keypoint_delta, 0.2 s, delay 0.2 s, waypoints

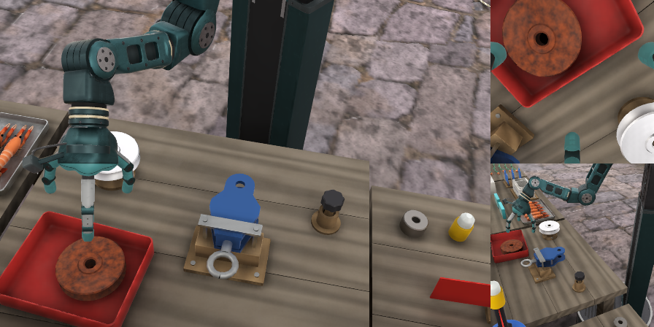R -226 694 541, -13 98 -14, -20 12 97, 132, tips 0 -74 153, 64 37 152, -64 37 152. Base. Camera 823, 5 73 68, 100 -6 0

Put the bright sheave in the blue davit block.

R519489641505479479419485437t500500500i499500500m501500500 B500500500
